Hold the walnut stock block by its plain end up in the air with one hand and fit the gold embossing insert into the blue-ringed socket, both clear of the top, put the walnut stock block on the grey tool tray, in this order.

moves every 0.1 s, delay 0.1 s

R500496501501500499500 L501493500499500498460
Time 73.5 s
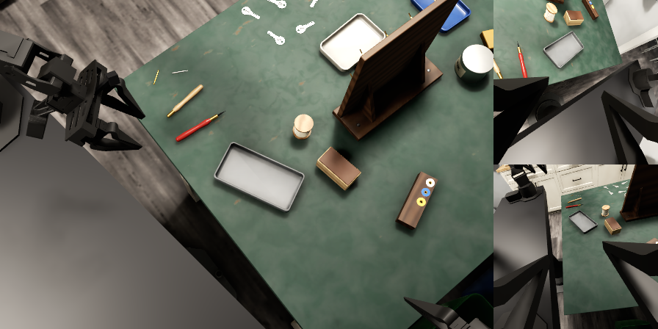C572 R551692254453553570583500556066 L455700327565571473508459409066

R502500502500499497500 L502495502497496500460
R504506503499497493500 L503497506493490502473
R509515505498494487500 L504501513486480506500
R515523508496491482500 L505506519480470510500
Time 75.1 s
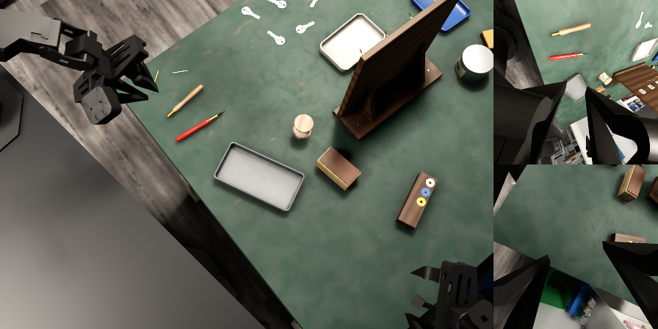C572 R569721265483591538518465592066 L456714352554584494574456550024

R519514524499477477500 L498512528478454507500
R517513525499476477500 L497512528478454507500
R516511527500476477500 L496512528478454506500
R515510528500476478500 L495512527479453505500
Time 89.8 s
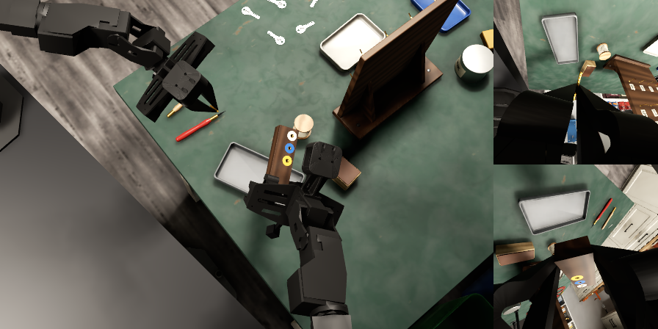C572 R507711311476570567414453519035 L489698335563572471557482580002

R440482507505493510500 L521458469474485492500
R452484505505494508500 L516466475479489493500
R469487504 L513484482486493495500
L512501487492497497500
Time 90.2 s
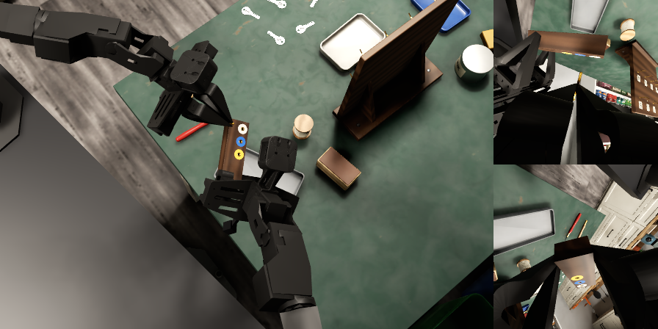C572 R489708312465565567418444511035 L494688326572559464543502590002

R492490504 L512512490
L512517492499499499500
L509513494
hold
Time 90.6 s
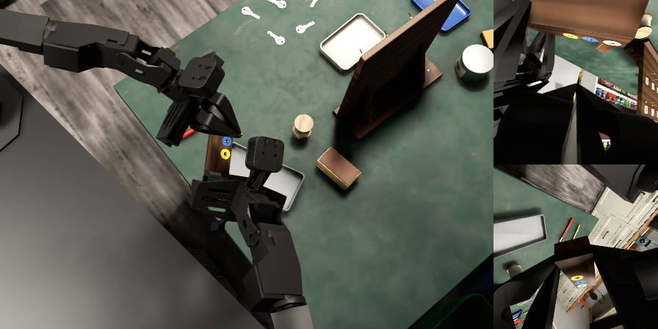C572 R487708312463565567418443510035 L498693323573557463542506591002

R498491504502500501500
hold
hold
L496489502499499498500
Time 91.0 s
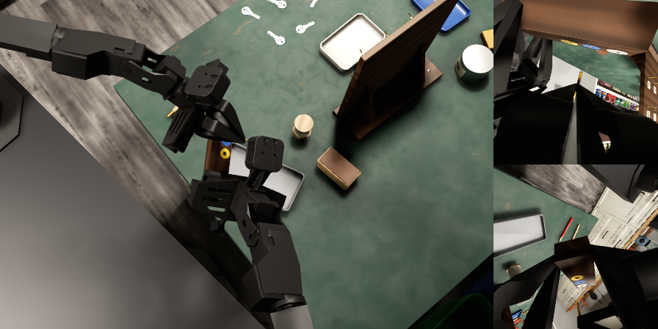C572 R487707312463564567418443510035 L498694322573557463541506591002

L492484505498499497500
L489485507
L488483509497498496500
L490480508
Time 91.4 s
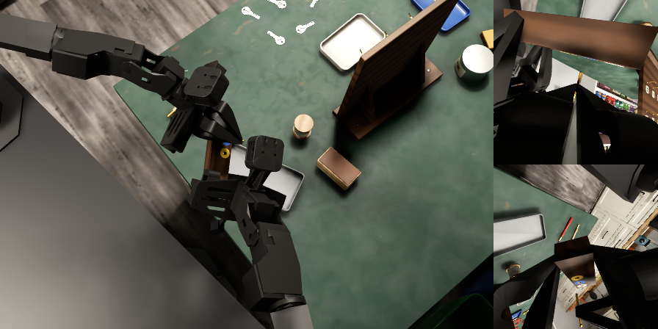C572 R486707312463564567418443510035 L497697323572558463541508591002

L492480506
L494480504
hold
hold
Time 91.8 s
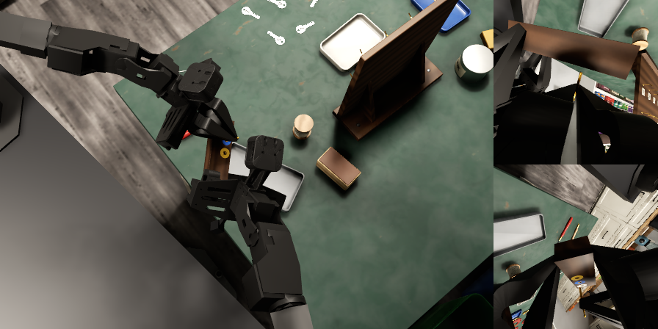C572 R486707312463564567418443510035 L495697324573558463540509591002

hold
R500492503 L497479503
R501492503502501501500 L497480504
hold
L497480504
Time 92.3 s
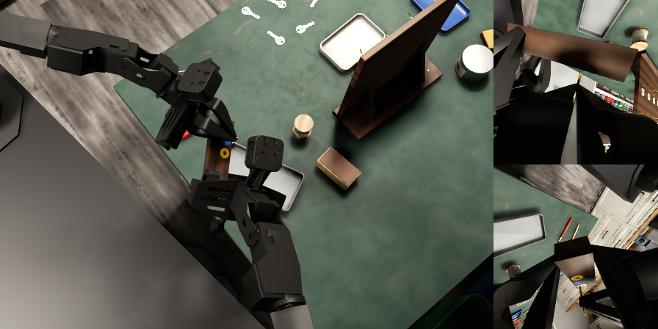C572 R486707312463564567419443510035 L495698325573558463540509591002

hold
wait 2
R502492503 L497478503500499495500
R503492504
L497479504
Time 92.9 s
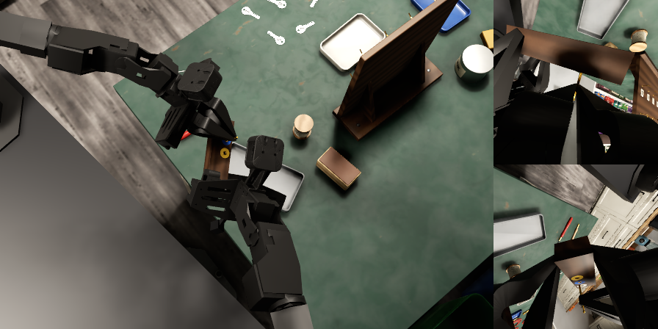C572 R486707312463564567419443510035 L495698325573558463540509591002

hold
hold
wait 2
L497479502
L497480503
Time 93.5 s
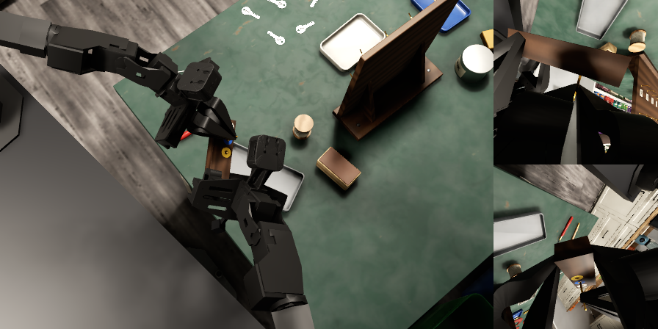C572 R487707312463564567419443510035 L495698325573558463540508591002

L496481503
L496481503
hold
hold
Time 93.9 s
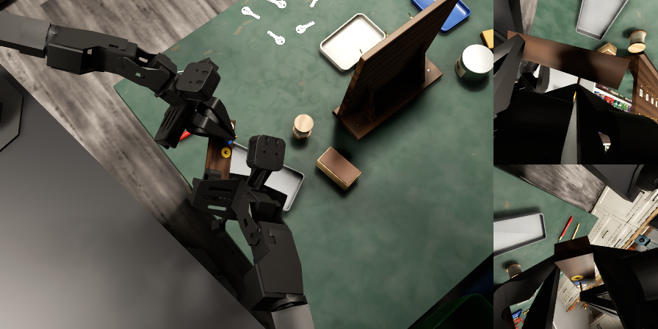C572 R487707312463564567419443510035 L494699325573557463540508591002

R500493502 L497481502
R499493502
hold
L497481503500499496500
R501493502 L497481504
R503493503 L497481504
L497481503
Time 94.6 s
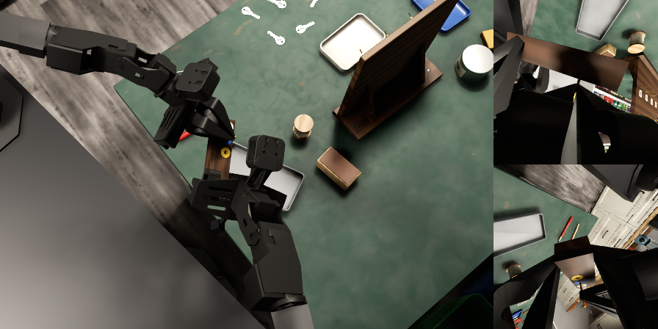C572 R487707312463564567419443510035 L494699325573558463540508591002

L497482501
R501493502 L496482499
R499493501 L496481499499500496500
L496481499499500496500
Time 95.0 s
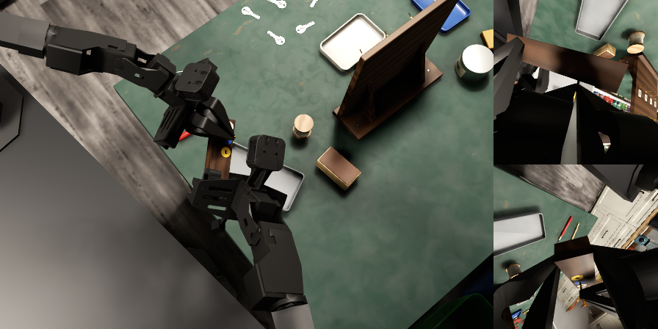C572 R487707313463564567419443510035 L494699326573557464539508592002

R501493502 L497481501
hold
hold
L497481501500499496514
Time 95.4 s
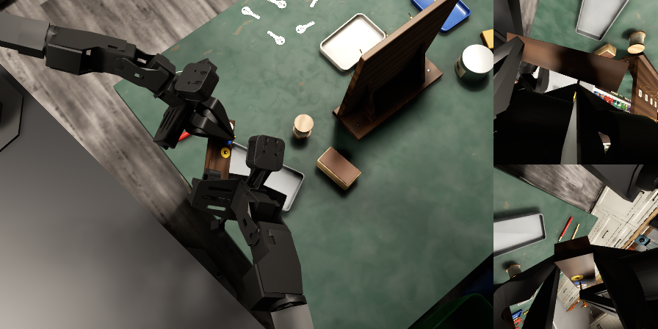C572 R487707312463564567419443510035 L494699326573557463539508592002

hold
R501493502
L497480500499500496500
L497480500
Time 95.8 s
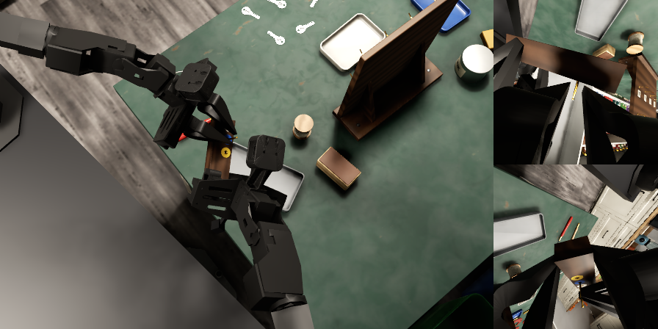C572 R487707312463564567419443510035 L494699326573558464539508592016

hold
L496480501
L494478502
L490476504
L484471508
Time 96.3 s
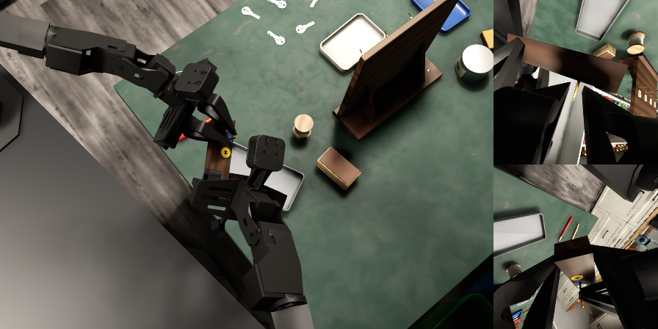C572 R487707312463564567419443510035 L494699326573557464539508592016

L479467510
L475465512
L475466512
L480471509
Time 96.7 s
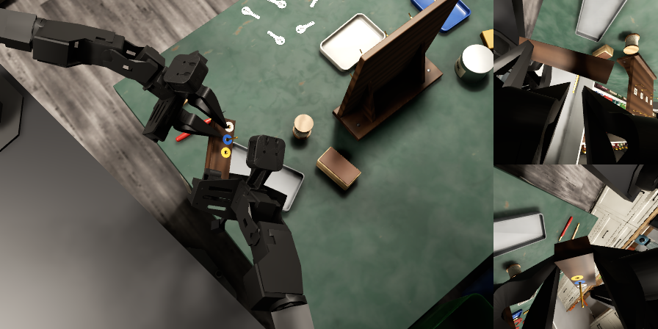C572 R487707312463564567419443510035 L489695328573557463539509592016

hold
hold
hold
L495483502491494501540
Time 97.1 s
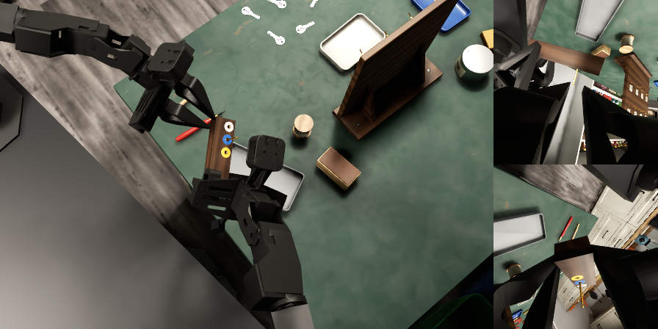C572 R487707312463564567419443510035 L486693330574557463539509592016

L494483502480488506540
L493483503469482511535
L493483504462478514500
L492484505459475517500
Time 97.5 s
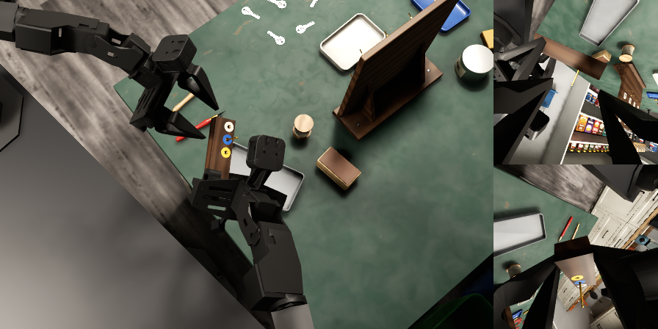C572 R487707312463564567419443510035 L485693330573557461525531592066

L492484505457474518500
L492484505457474518500
L493484504457474518500
L493485505457474518500
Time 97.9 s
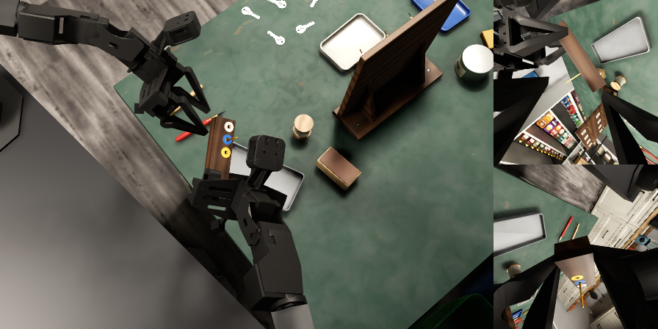C572 R487707312463564567419443510035 L484694331572554456488571569066

L493485505458475517500
L494485505463478514500
L496485505471482510500
L501489502482488505500
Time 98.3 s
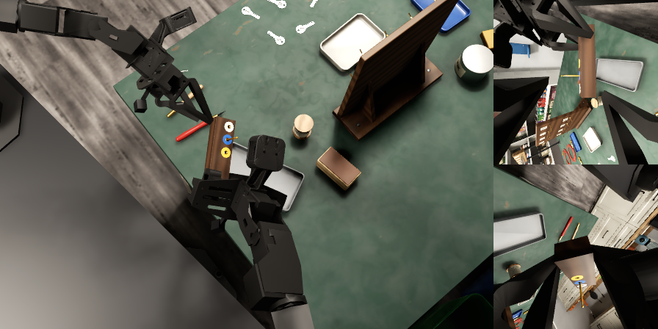C572 R487707312463564567419443510035 L483694333573550453457586526066

L506493499490493502500
L509496497496497499500
L510499495
L509498495
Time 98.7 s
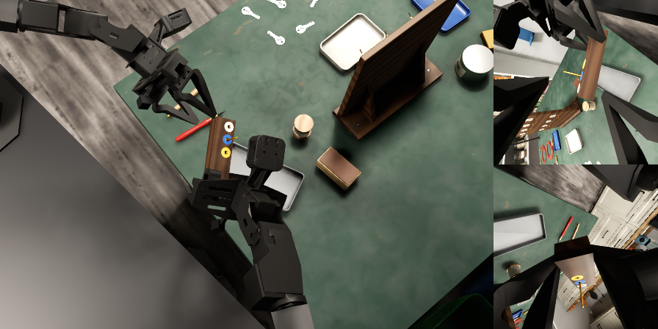C572 R487707312463564567419443510035 L484694333574548453452587513066

hold
hold
hold
L510497497501499497500
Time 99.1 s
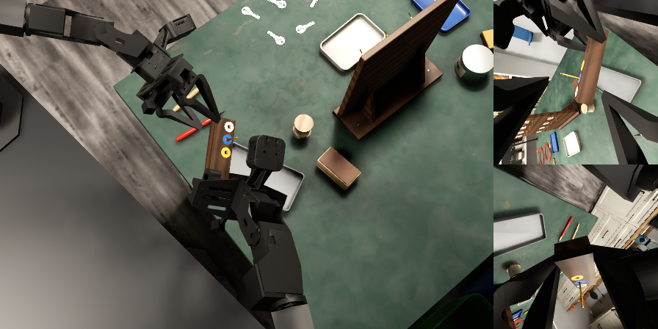C572 R487707312463564567419443510035 L485696332574548453451586512066

L515503495
L518505493
L518503492500499497500
L516500492
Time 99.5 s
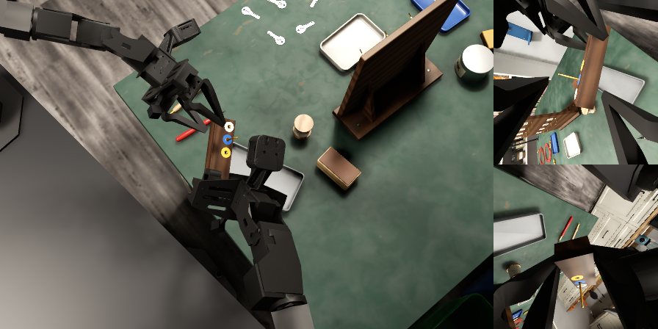C572 R487707312463564567419443510035 L488699331574549454451586513066

L514498493
L511496495
hold
hold
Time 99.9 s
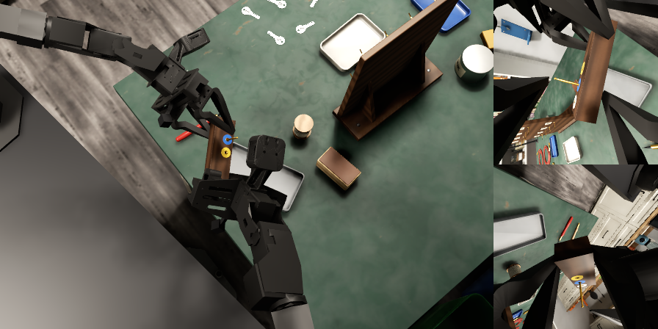C572 R487707312463564567419443510035 L491701329575548454452587512066

hold
L505492495500501499500
L507493491500502501500
L509494489500501501500
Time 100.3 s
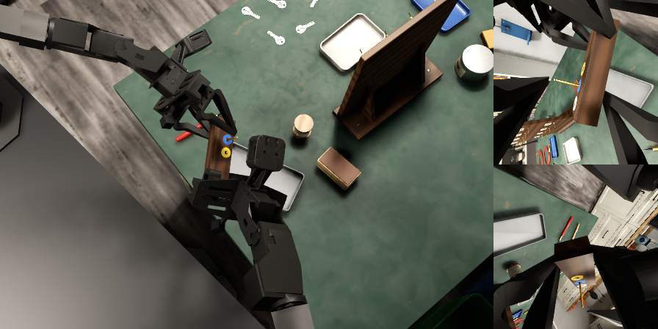C572 R487707312463564567419443510035 L492701328574549454451586512066

L511495490
L511495492
L510495495
L508494497
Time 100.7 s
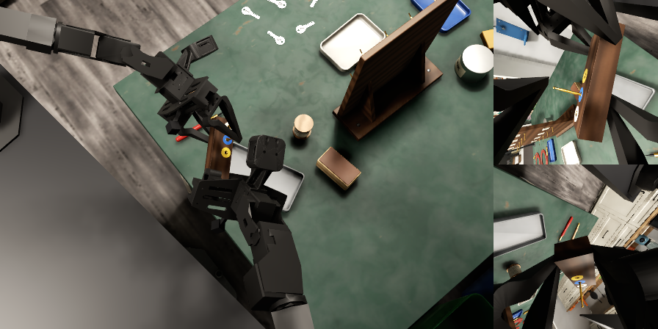C572 R487707312463564567419443510035 L494703326573550453449585513066

hold
hold
L504490499500499497500
hold
hold
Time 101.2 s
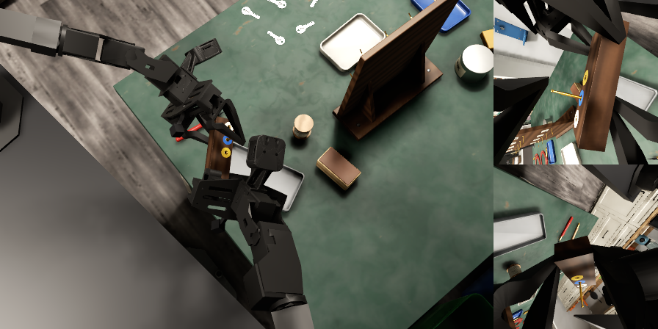C572 R487707312463564567419443510035 L495703325573551454449585513066

L502496503500498497495
L501502506501498496500
L500504507501498496495
L499504506500498498500
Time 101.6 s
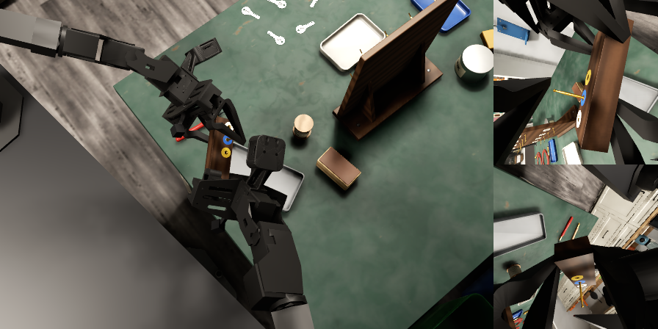C572 R487707313463564567419443510035 L495704326574549455451586513056

L499501505499498499495
hold
L499500503500499499495
L499500503
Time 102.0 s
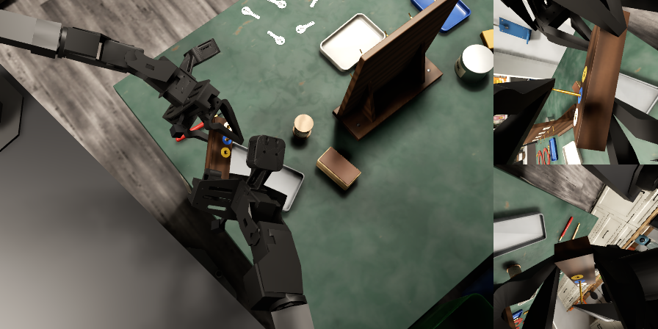C572 R487708312463564567419443510035 L495705326575548455452587512052

L499500503501500499495
hold
L499500503501500500500
hold
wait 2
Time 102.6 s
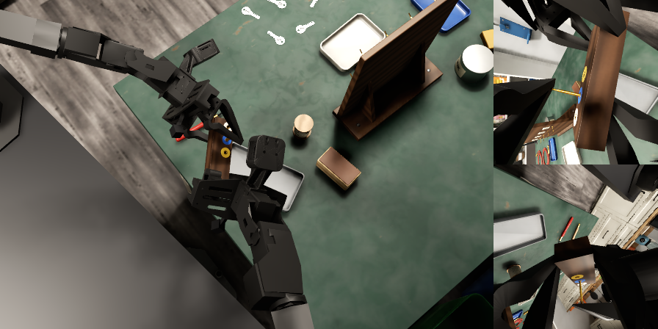C572 R487708312463564567419443510035 L495705326575548455452587511051

L499499503501500499500
L499499503501500498500
hold
L499498503500500498505
L499498502500500497505
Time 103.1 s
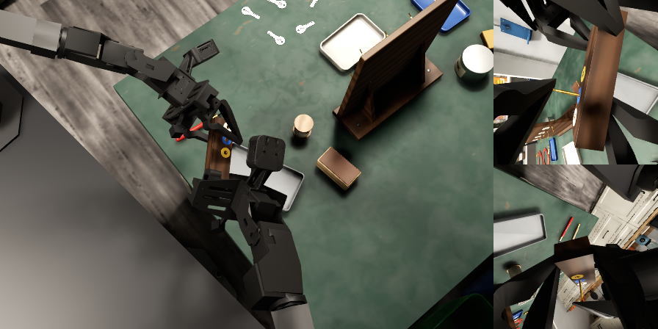C572 R487708312463564567419443511035 L495705327576547455453587512048

L500497502500499497505
L500496502500499497505
L500496502499499497505
L499495501500500497505
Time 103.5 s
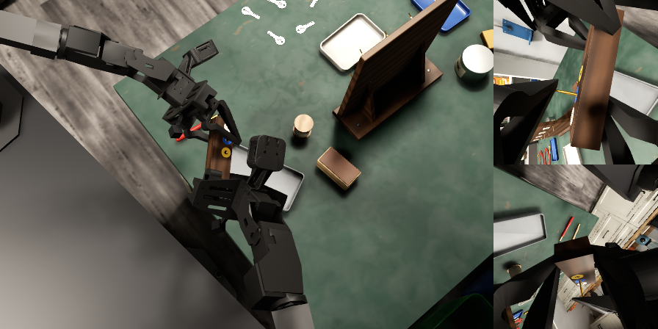C572 R487708313463564567419443511035 L495706327577546455454588512044

L500494501499500497505
L500494501499500498505
L500494500499500498505
hold
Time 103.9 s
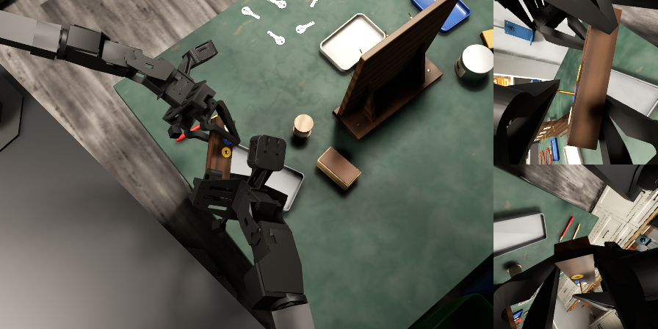C572 R487708313463564567419443511035 L495706327577545455455589511041

hold
hold
hold
L500494500500500499522
hold
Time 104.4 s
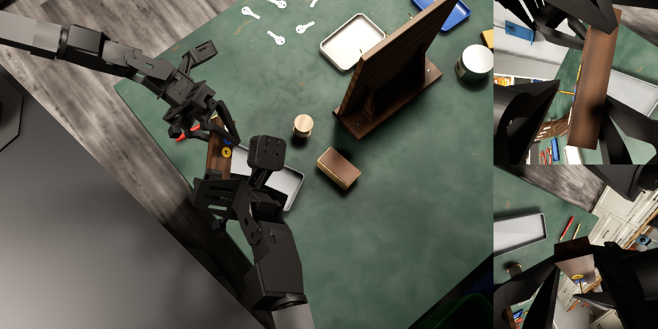C572 R487708313463564567419443511035 L495706327577544455456589511046

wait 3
L500493500
L499491500
L495484502500500497500
L490475505500501495500
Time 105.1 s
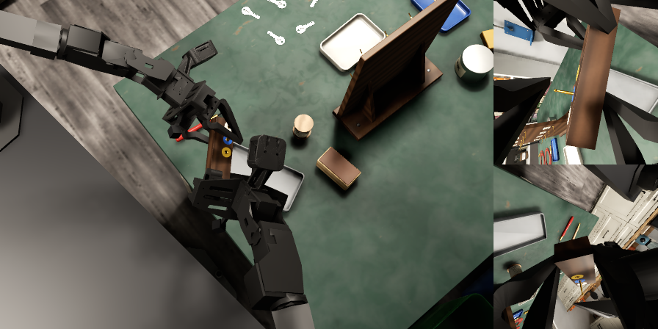C572 R487708313463564567419443511035 L494706327577545455455589512063

L482468509
L475461513
L472461515
L473465514
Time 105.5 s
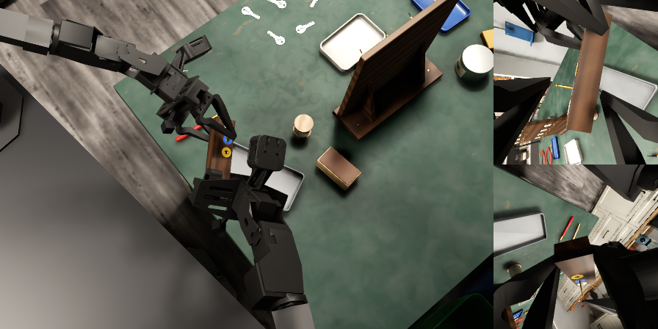C572 R487708313463564567419443511035 L490703330577544454456589512063

L480471511
hold
hold
L495483501
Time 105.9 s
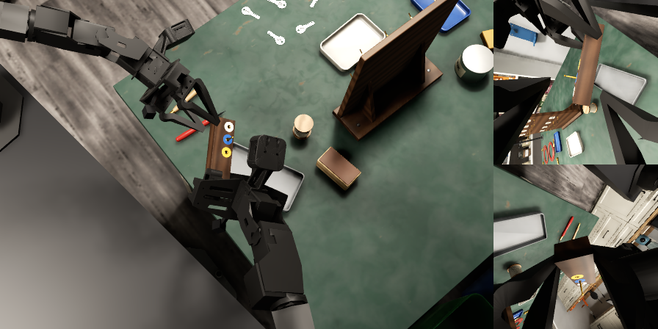C572 R487708313463564567419443511035 L485699333577544454457589512063

L496483500501501496462
L500485498508507494500
L504486496516514491500
L508483494526523486500
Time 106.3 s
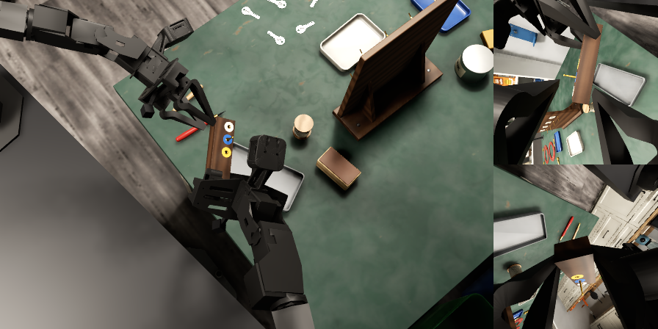C572 R487708313463564567419443511035 L484699332576545454458589517025

L509483492534529484500
L509485491538533483500
L508485490540534483500
L507486489541535482500
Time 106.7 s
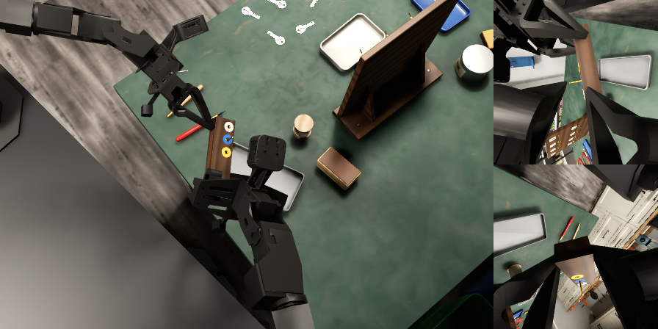C572 R487708313463564567419443511035 L486696330570550449478583551025

L506487489541535482500
L506487489541535482500
L506488491539533483500
L506489492534529485500
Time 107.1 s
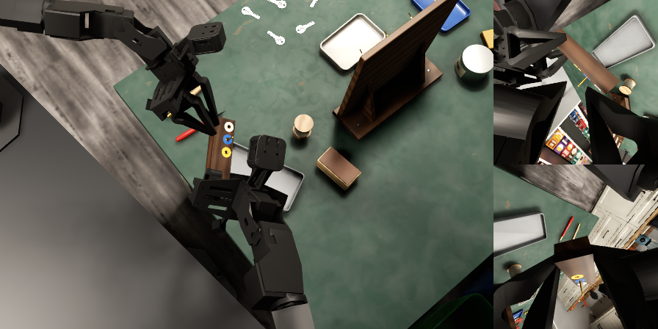C572 R487708313463564567419443511035 L488694327559563450522547585025

L506490494527523487500
L507492494517514491500
L509495493
L510498493503503496500
